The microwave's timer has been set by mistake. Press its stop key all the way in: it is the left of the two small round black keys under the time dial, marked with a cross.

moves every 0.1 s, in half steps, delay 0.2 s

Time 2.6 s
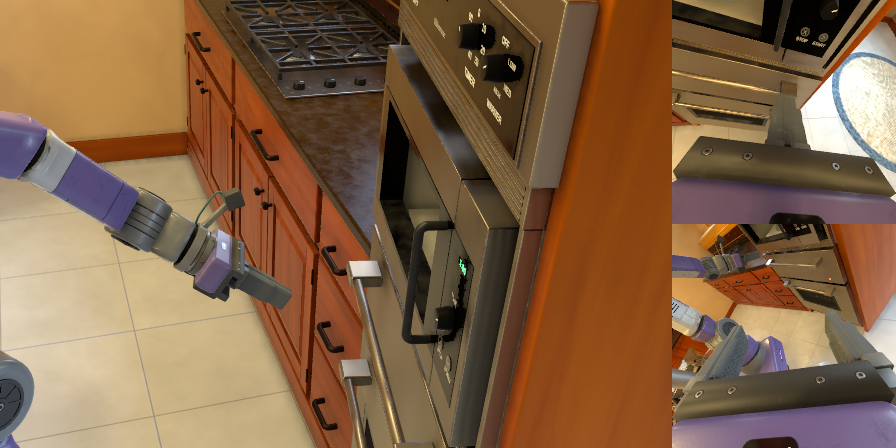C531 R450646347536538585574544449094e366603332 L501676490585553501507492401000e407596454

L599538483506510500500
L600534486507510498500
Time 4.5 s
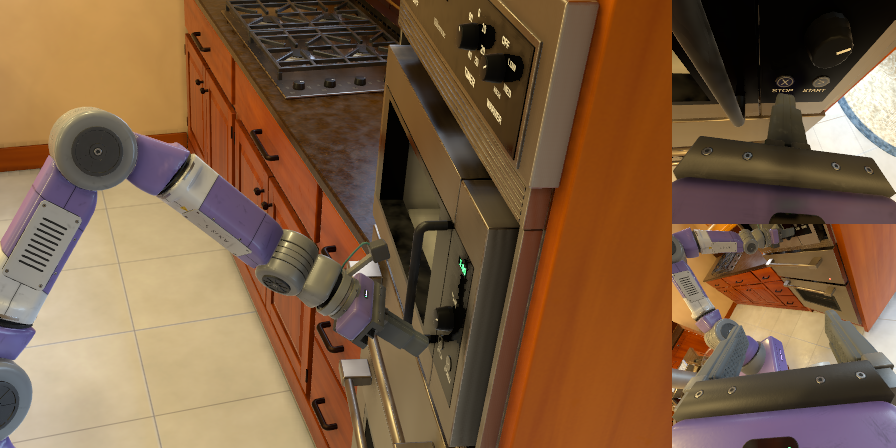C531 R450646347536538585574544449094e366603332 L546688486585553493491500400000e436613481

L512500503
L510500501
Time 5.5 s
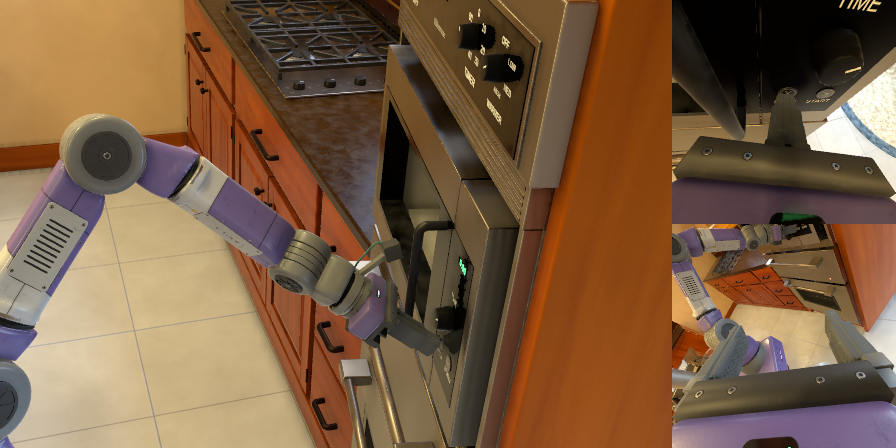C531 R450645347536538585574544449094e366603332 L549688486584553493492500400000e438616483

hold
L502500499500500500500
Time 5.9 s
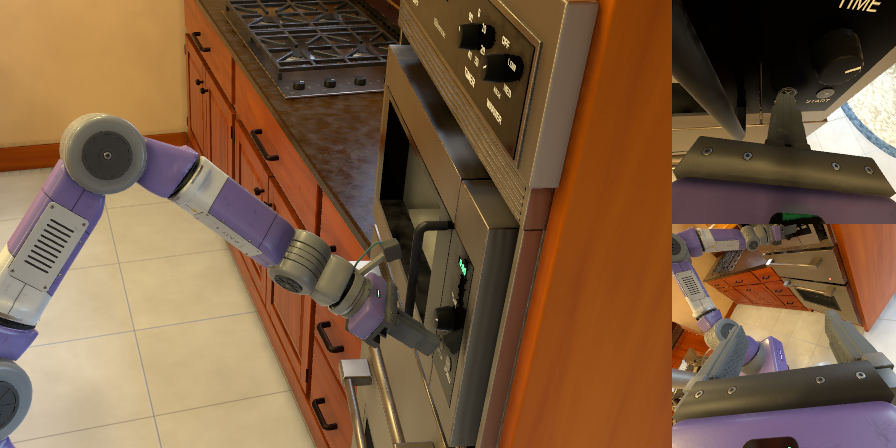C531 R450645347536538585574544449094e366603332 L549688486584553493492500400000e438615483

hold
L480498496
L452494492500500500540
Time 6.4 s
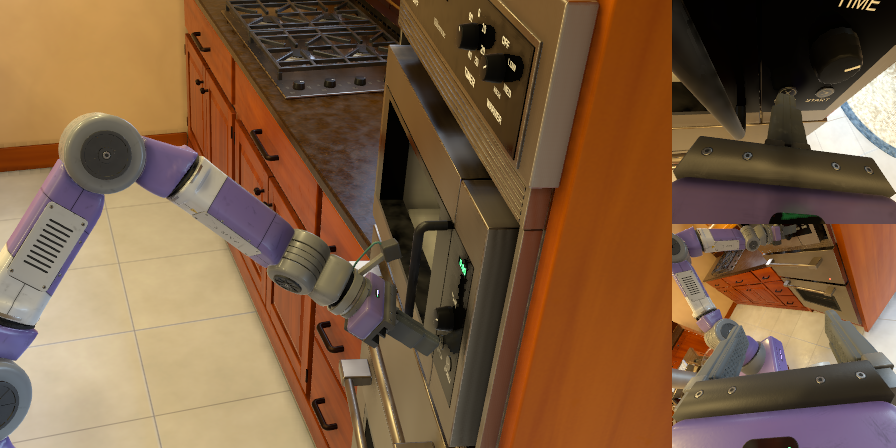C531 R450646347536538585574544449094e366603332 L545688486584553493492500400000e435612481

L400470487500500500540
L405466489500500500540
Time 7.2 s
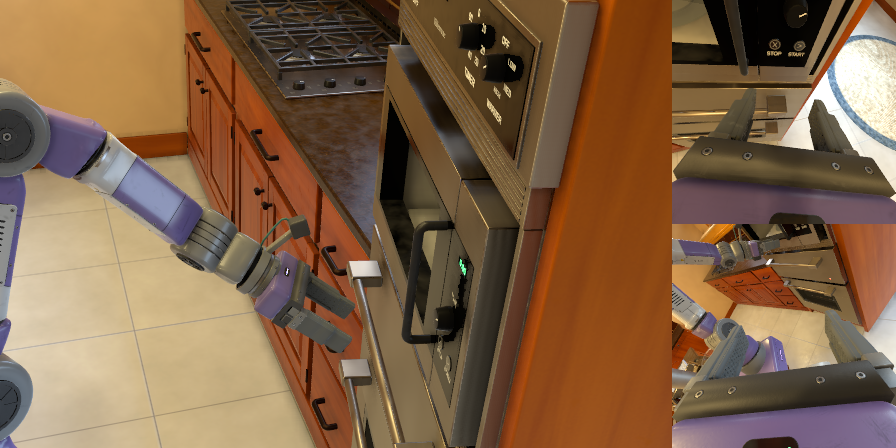C531 R450645347536538585574544449094e366603332 L517678482584553493492500400087e415599463

L500500500
hold
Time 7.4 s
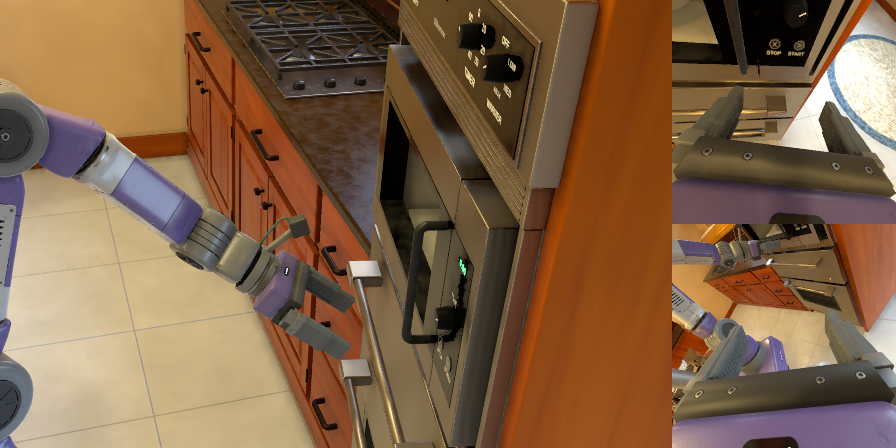C531 R450646347536538585574544449094e366603332 L517678482584553493491500400094e415599464

hold
hold
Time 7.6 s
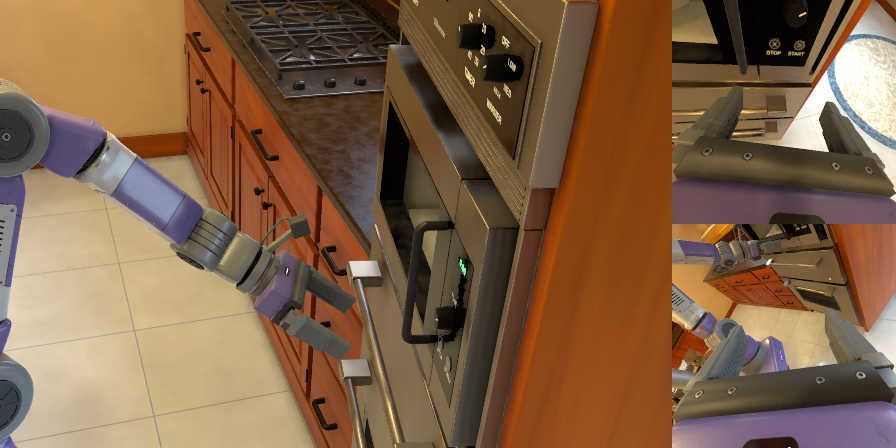C531 R450645347536538585574544449094e366603332 L517678482584553493491500400094e415599464

hold
hold
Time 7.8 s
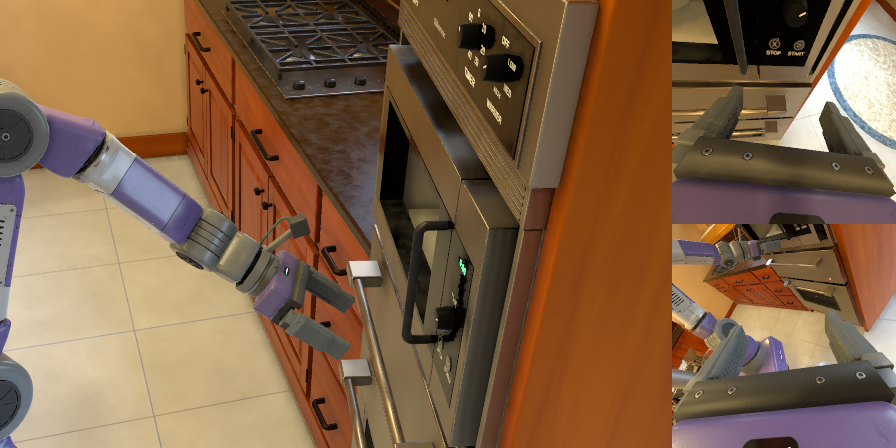C531 R450645347536538585574544449094e366603332 L517678482584553493491500400094e415599464

hold
hold
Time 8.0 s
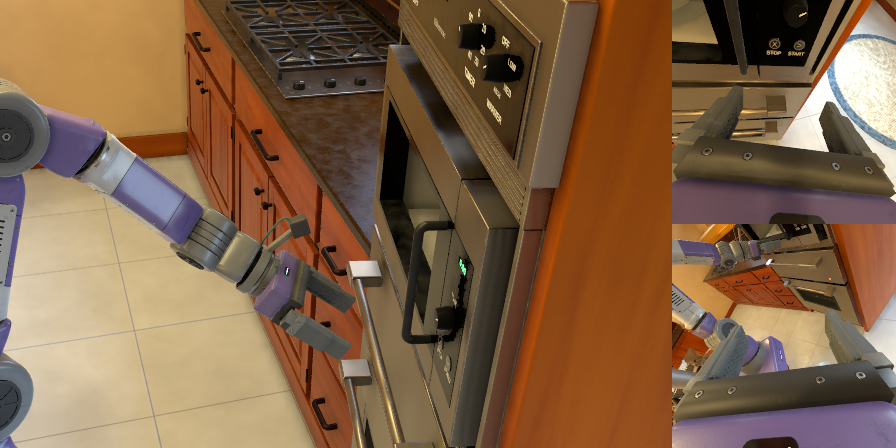C531 R450645347536538585574544449094e366603332 L517678482584553493491500400094e415599464

hold
hold
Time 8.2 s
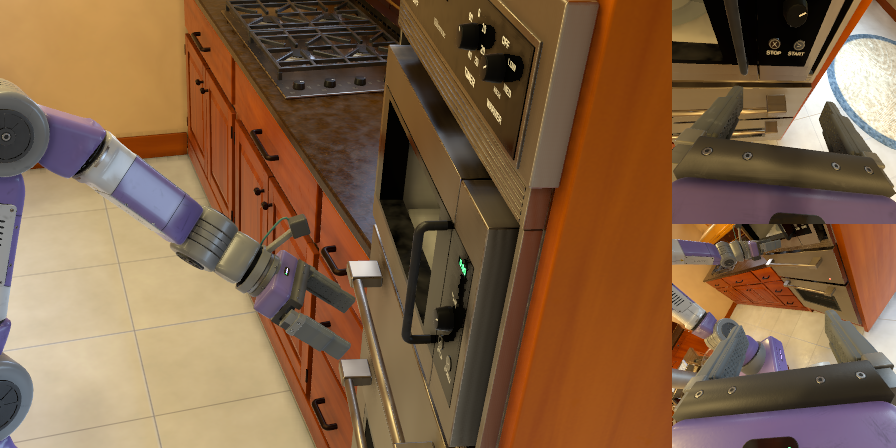C531 R450645347536538585574544449094e366603332 L517678482584553493491500400094e415599464

hold
hold
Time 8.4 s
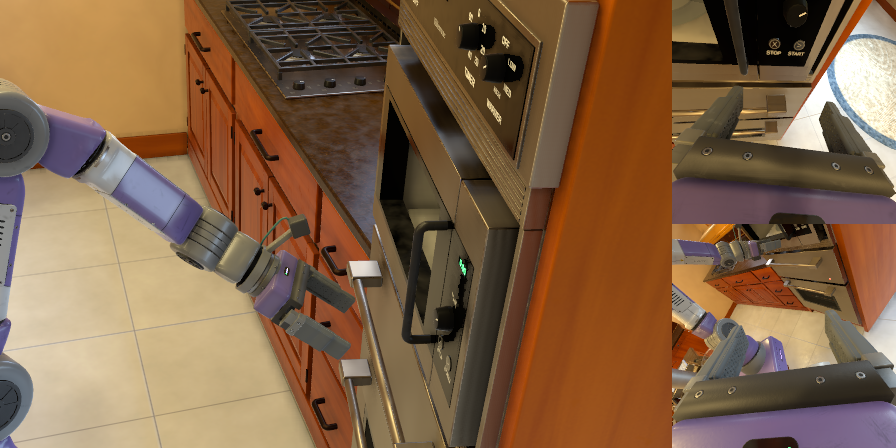C531 R450645347536538585574544449094e366603332 L517678482584553493491500400094e415599464

done
